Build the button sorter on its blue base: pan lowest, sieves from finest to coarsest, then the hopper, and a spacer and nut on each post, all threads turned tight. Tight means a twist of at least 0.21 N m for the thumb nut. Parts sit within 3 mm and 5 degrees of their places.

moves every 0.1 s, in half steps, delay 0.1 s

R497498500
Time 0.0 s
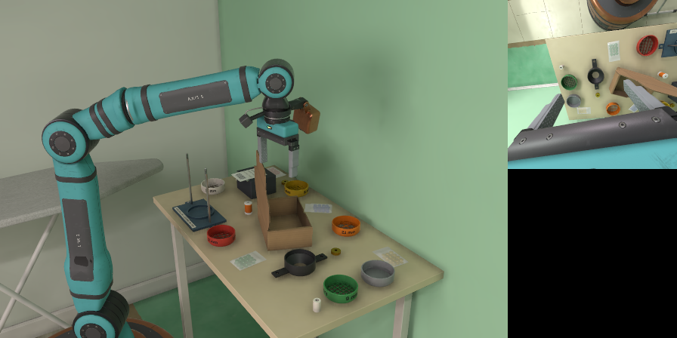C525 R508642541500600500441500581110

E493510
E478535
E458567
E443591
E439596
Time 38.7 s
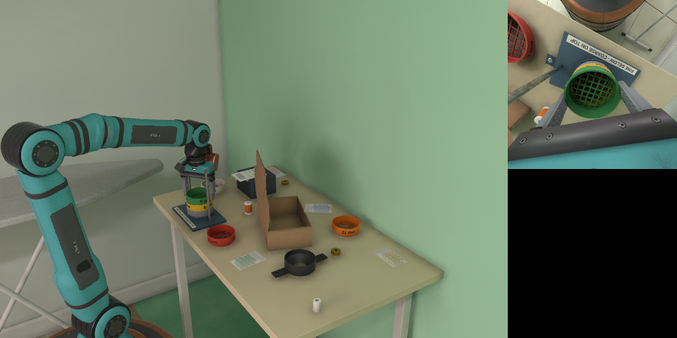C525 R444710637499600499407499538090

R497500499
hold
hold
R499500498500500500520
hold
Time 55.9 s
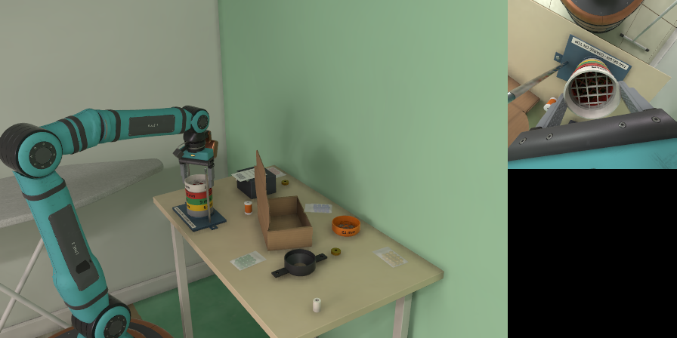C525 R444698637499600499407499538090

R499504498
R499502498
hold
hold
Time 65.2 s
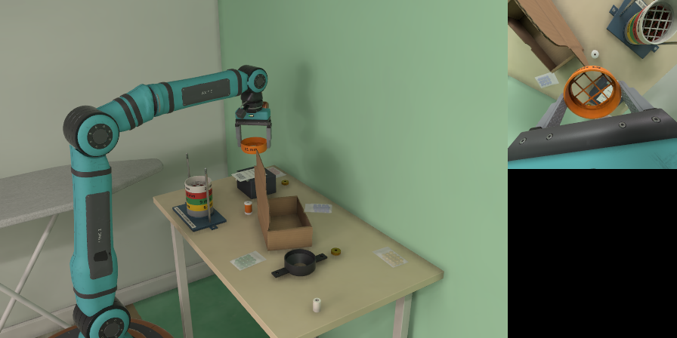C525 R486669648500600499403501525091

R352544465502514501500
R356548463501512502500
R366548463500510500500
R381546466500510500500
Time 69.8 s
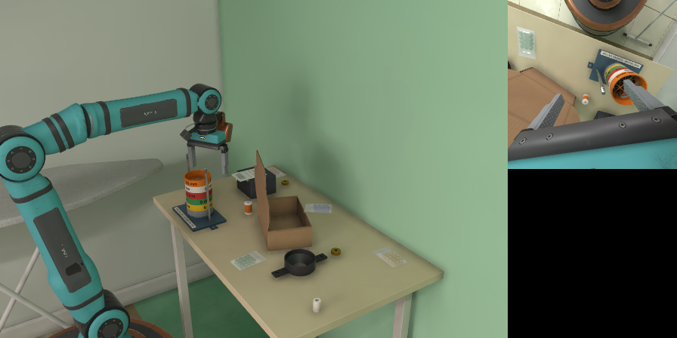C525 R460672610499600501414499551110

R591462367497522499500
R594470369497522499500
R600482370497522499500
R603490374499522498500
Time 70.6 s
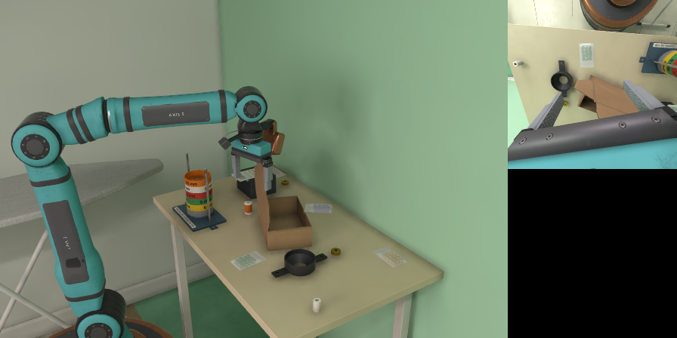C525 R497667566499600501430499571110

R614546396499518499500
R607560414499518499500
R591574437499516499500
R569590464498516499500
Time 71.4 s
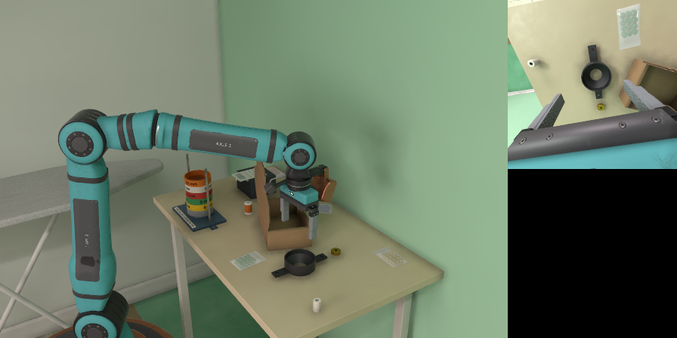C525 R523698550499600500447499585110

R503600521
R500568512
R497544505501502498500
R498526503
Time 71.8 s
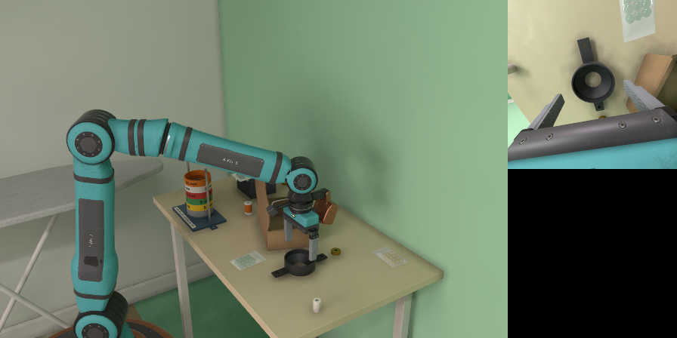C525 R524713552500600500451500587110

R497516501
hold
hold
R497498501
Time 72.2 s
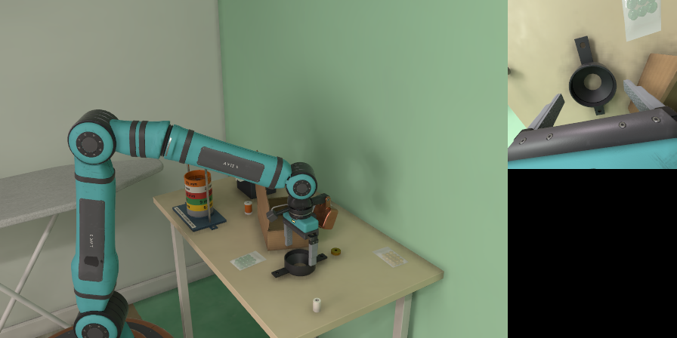C525 R524715553500600500451500587110

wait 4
R497496501
hold
hold
R497510501
R497524501
R497536501
R497538501
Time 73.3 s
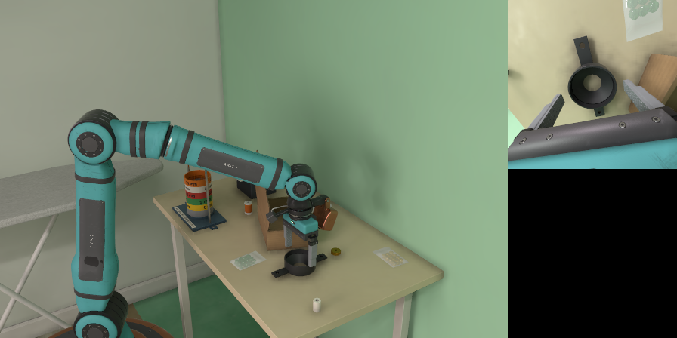C525 R524718553500600500451500587110

R497528501
R497516501
hold
hold
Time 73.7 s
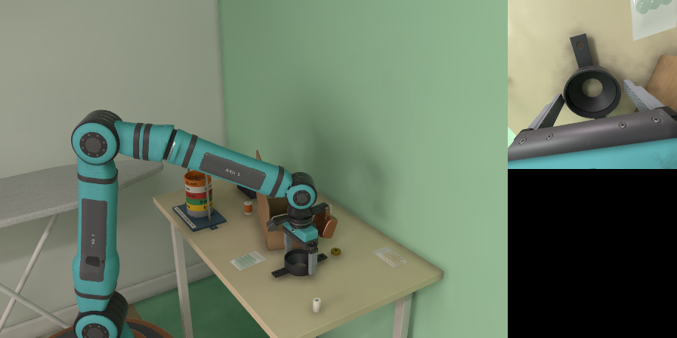C525 R524723553500600500451500587110

R497498501
R497498501500500500475
hold
hold
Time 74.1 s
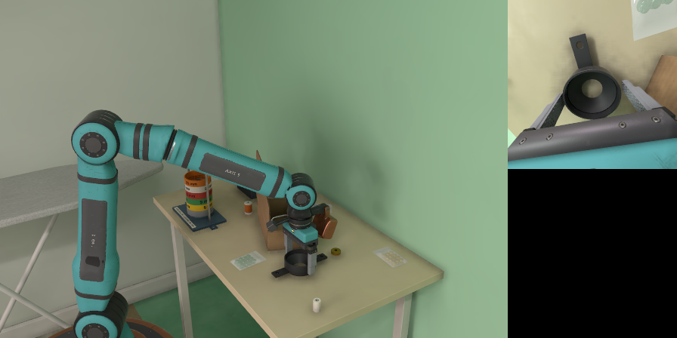C525 R524723553500600500451500587091

hold
hold
R498496499500500500493
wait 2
R497498501
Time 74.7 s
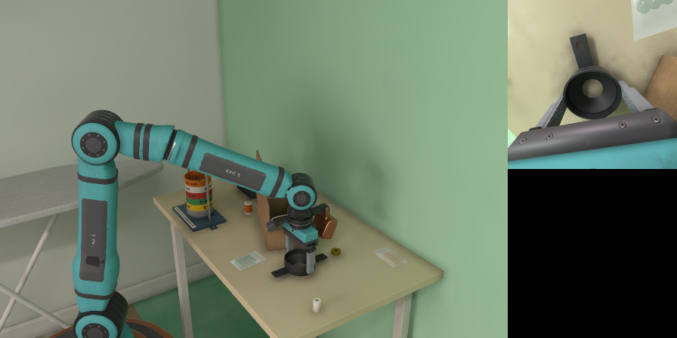C525 R524723553500600500451500587091

hold
R496486500
R495464497
R485430487500496500500
R468396471500490500500
R448372459500484500500
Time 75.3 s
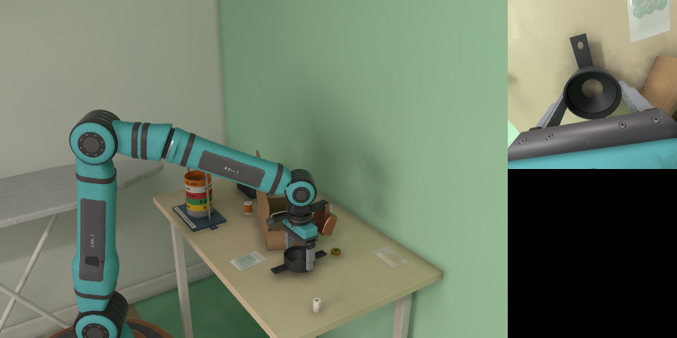C525 R523716551500600500450500587091

R428362453500480500500
R413364462498478499500
R401370474498476499500
R394374492499472502500
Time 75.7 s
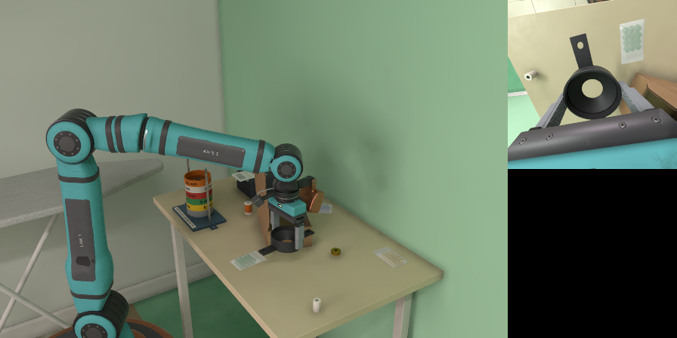C525 R510693544501600500440500580091

R387378505499470502500
R385394530499464502500
R383416562500456500500
R391446600501446501500
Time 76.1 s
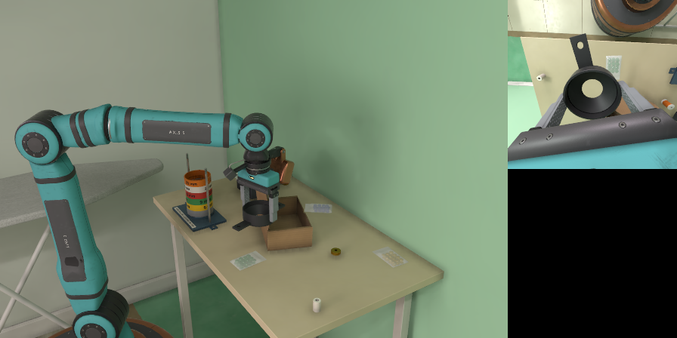C525 R490672546501600500425501566091

R404468625501444502500
R417484641501442502500
R425492649501444502500
R430496652503444501500
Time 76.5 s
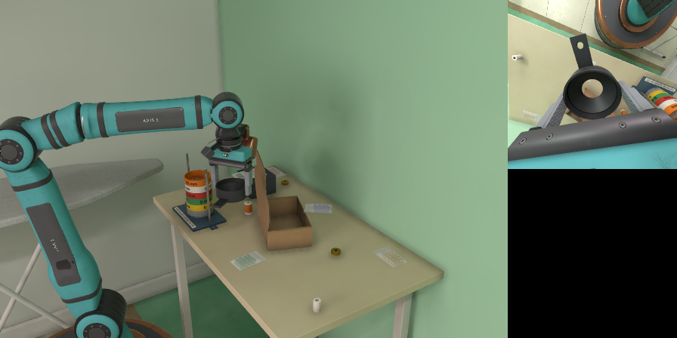C525 R474666568501600499407501537091

R433498650503446501500
R434496647502446501500
R435496647502446502500
R436498648502446502500
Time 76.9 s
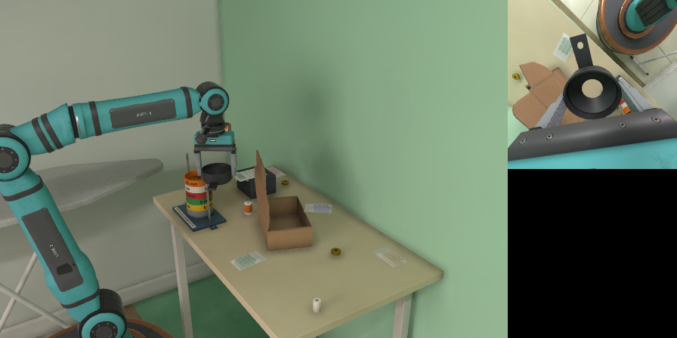C525 R462666594501600499400501504091

R434498650502446502500
R435500649502446502500
R438500642502448500500
R445502624502454500500
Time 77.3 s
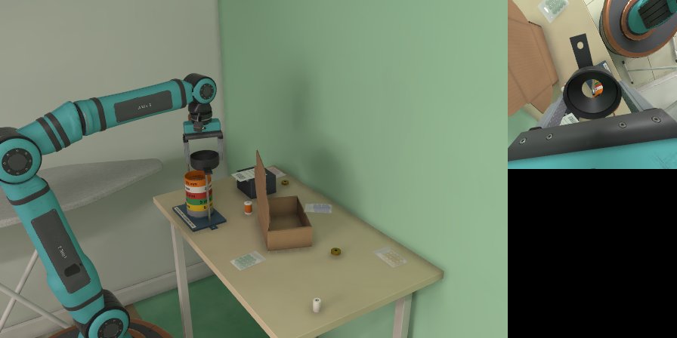C525 R451666620500600499404500471091

R456506597502464501500
R469512567502476501500
R484520537502488501500
R493522517
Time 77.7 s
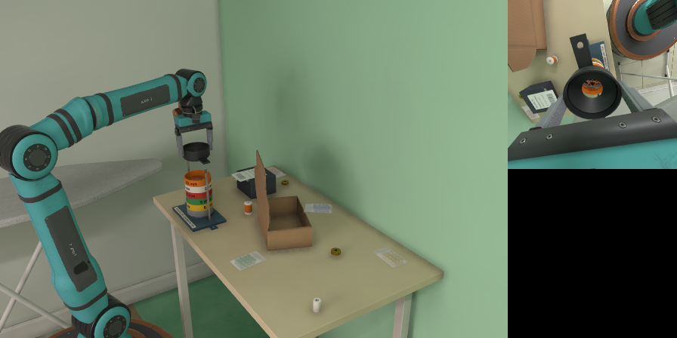C525 R444667636501600500412500452091

R498518503
R498510499
hold
hold
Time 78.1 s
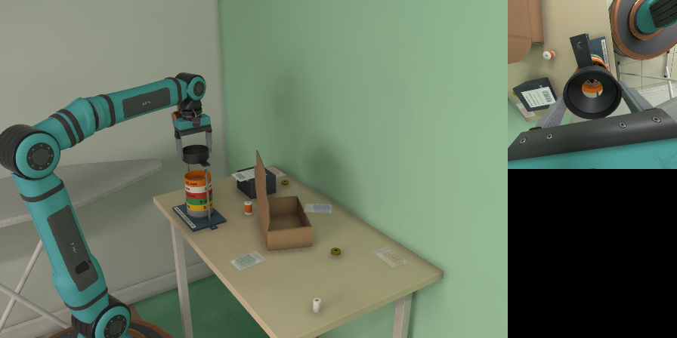C525 R443670637500600500413500451091

hold
R498498499
hold
R499500497
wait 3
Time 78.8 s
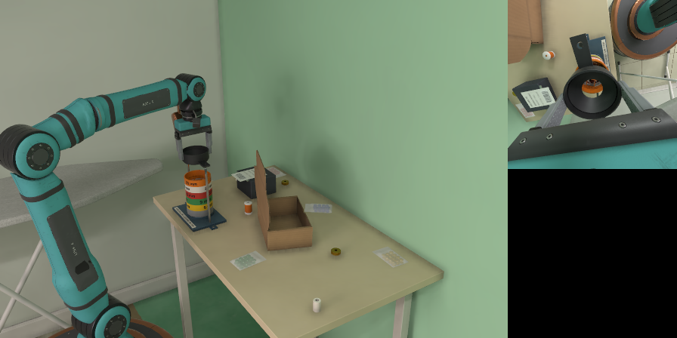C525 R444671637500600500413500451091

R498500499
R498504499
R499510497
R499512497
R499512497
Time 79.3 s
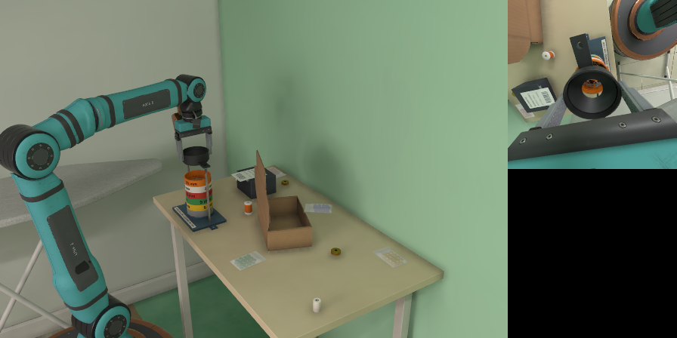C525 R444672637500600500413500451091

R498512499
hold
hold
hold
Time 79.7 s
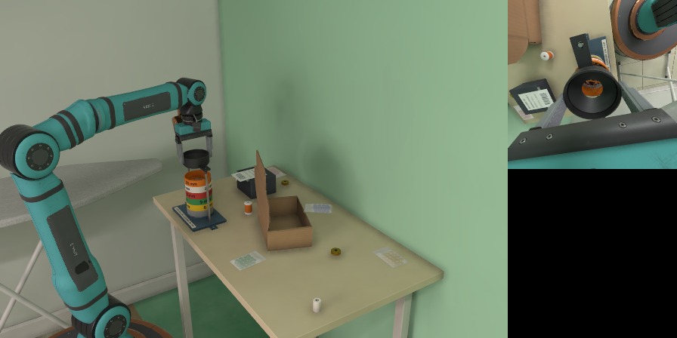C525 R444674637500600500413500451091

R498510499
R498522499
R499534497
R499538497
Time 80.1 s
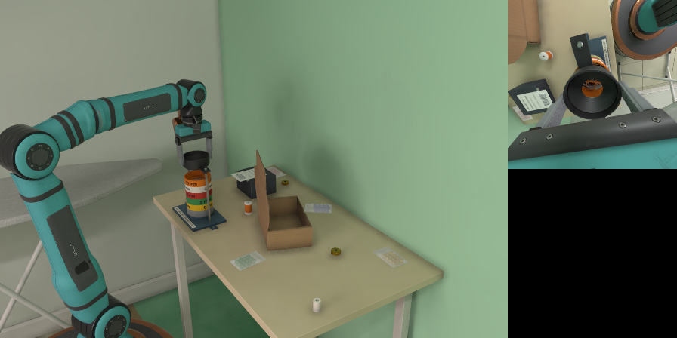C525 R444677637500600500413500451091

R499536497
R498530499
R498522499
R498516499
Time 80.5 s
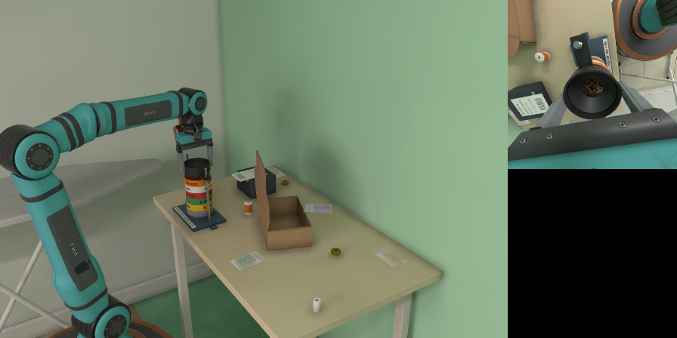C525 R444683637500600500413500451091

R498510499
R498508499
R498506499
hold
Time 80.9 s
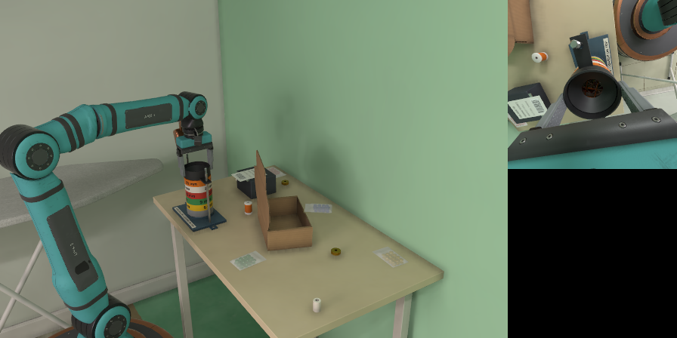C525 R444686637500600500413500451091

hold
R499498497
hold
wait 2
R498498499500498500519
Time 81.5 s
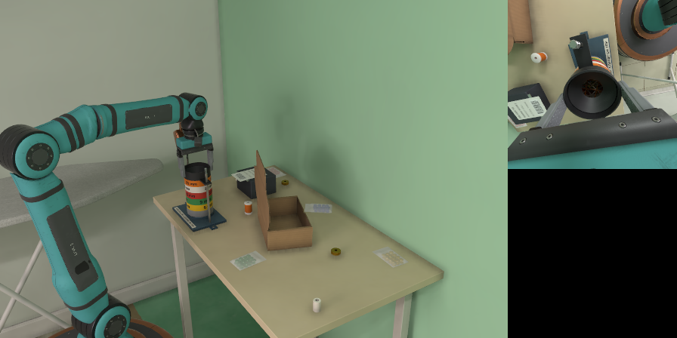C525 R444686637500600500413500451091

hold
hold
hold
R498496499
R500482500
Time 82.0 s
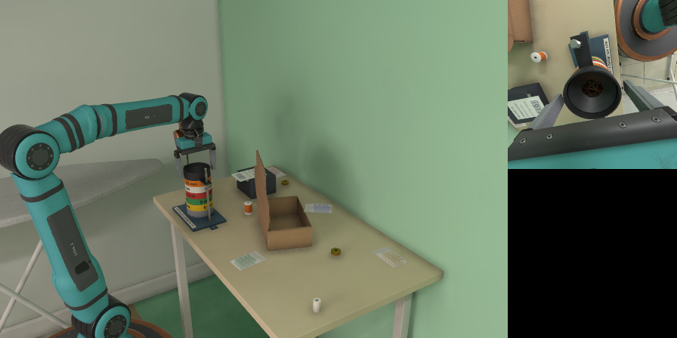C525 R444686637500600500413500450110

R501466503
R504456514
R507456525
R514464545
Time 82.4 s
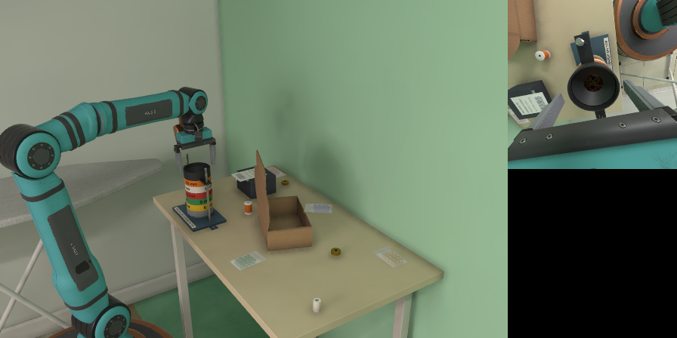C525 R444680639500600500413500450110

R523474564
R535494584
R545512599
R553534613
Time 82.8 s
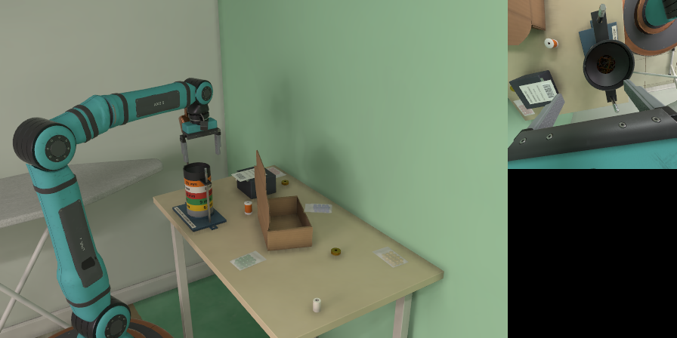C525 R450678653500600500413500451110

R556550624500500500460
R559564630500500500460
R558572632503500499460
R558578632503500499460
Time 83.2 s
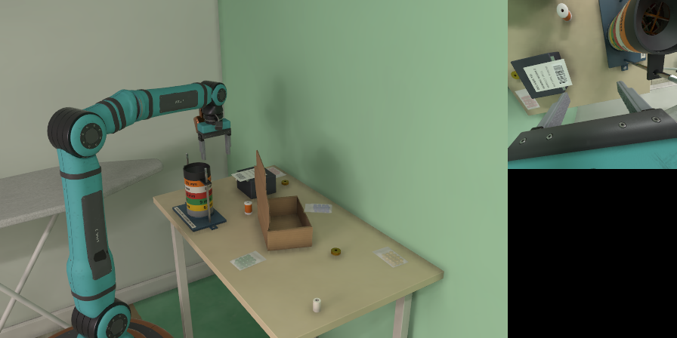C525 R461688676500600499413499451069

R557582631503500499476
R558586625
R555588614
R545578590
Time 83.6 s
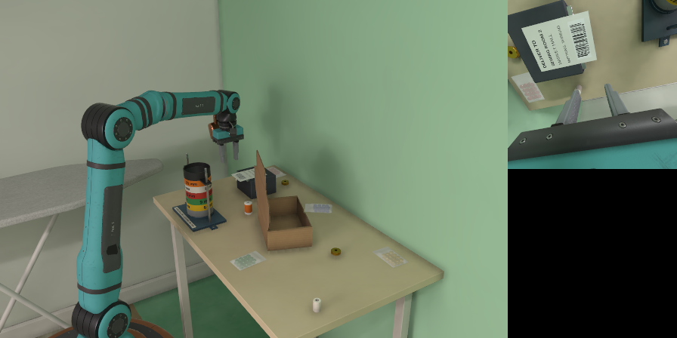C525 R471704699500600500413500451045

R531566566
R517546535
R506534513
R503520499
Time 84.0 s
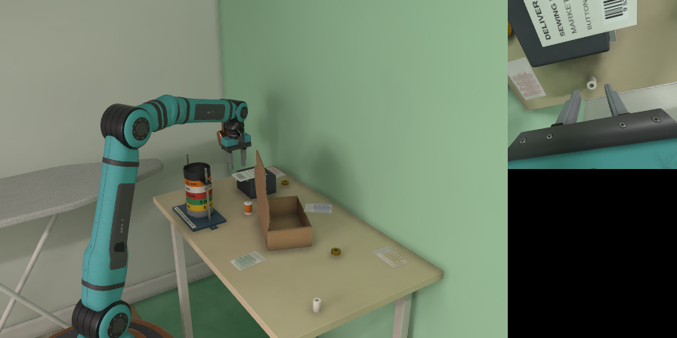C525 R475714708500600500413500451045

R500512496
R499504497500502500500
hold
hold
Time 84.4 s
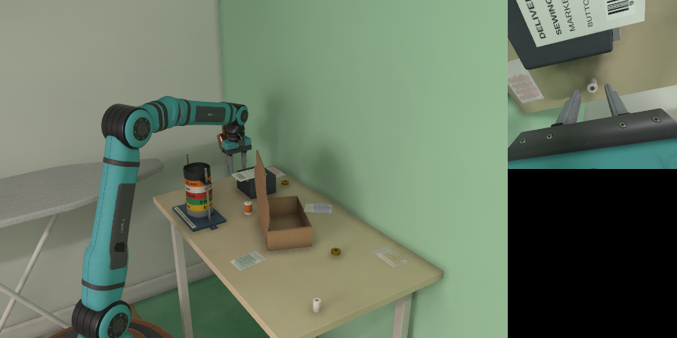C525 R475716708500600500413500451045

hold
hold
hold
R502494497
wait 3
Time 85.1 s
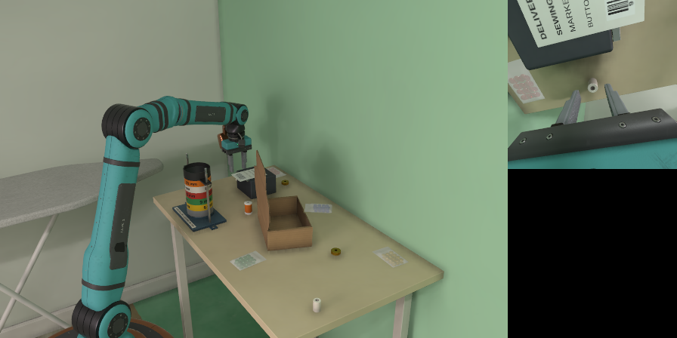C525 R476716708500600500413500451045

R499508497
R499518497
R499528497
R499528497
R497522496
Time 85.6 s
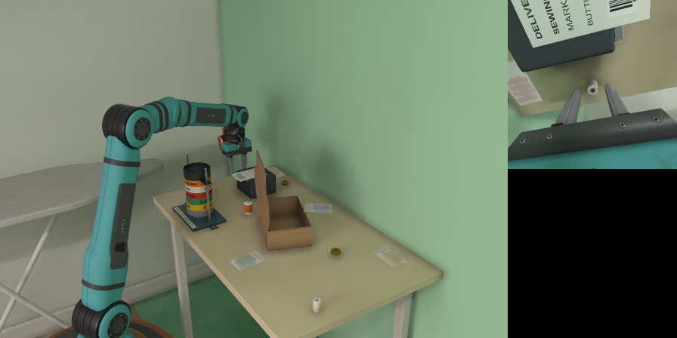C525 R476720708500600500413500451045

R499514497
hold
hold
hold
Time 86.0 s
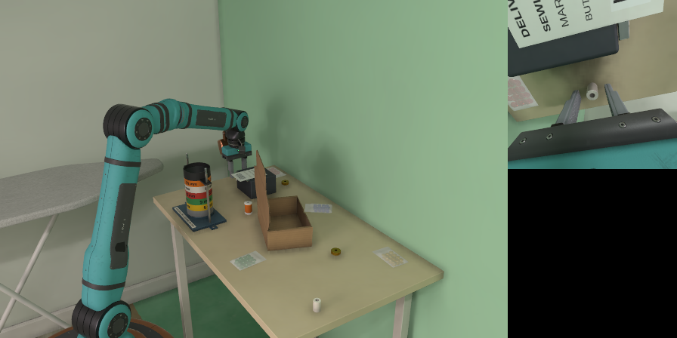C525 R475723708500600500413500451045

R499496497500500500468
hold
hold
hold
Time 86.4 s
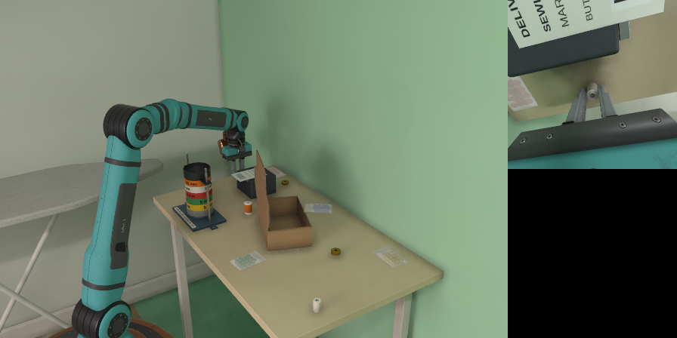C525 R475723708500600500413500451019

hold
R499498497500500500493
R499498497500500500504
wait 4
R497476496
R493450492
R478412474
R459388454
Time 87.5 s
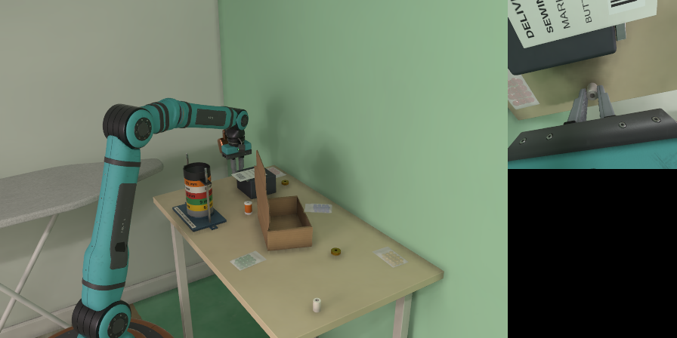C525 R475718707500600500413500451019

R446376433
R438376418
R435384404
R431390397
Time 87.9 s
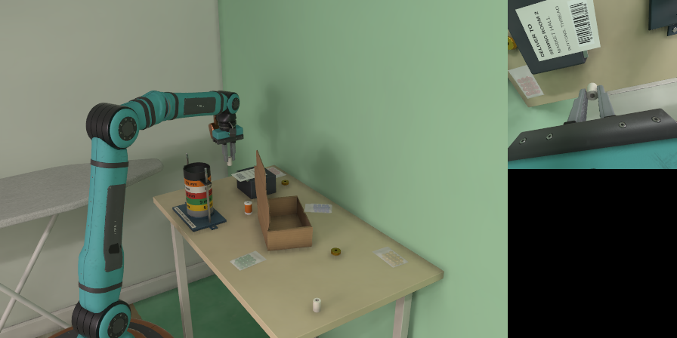C525 R465697696500600500413500451019

R426398395
R420404393
R418406392500502500500
R418406392
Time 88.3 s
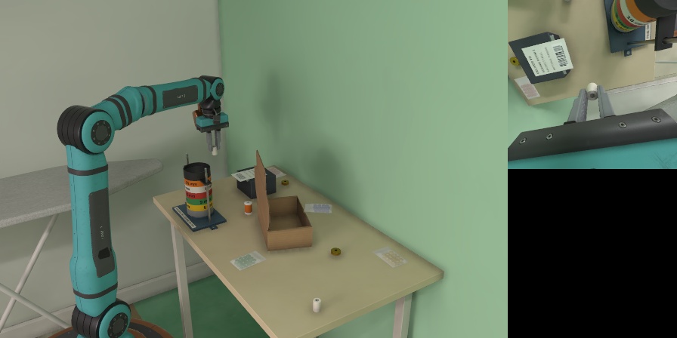C525 R452679677500600500413500451019

R424412398
R429420409
R443440425
R456462444
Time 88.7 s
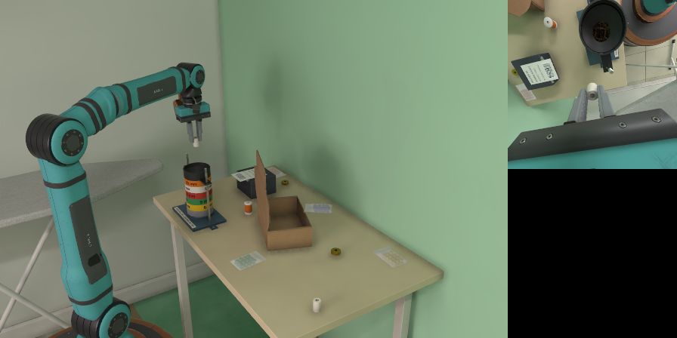C525 R439664660501600500412501452019

R475490466
R488508484
R496514495
R498512499
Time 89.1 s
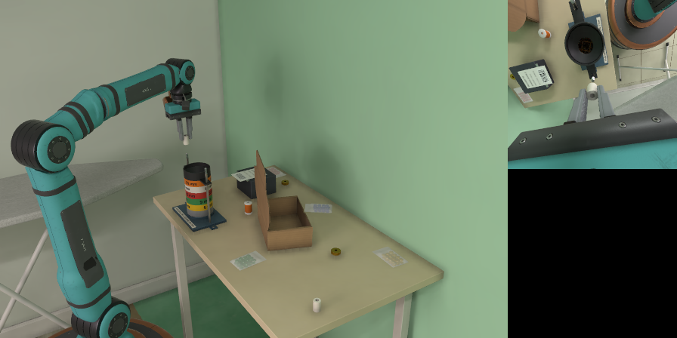C525 R434662654500600500412500452019

hold
hold
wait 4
R498500499
hold
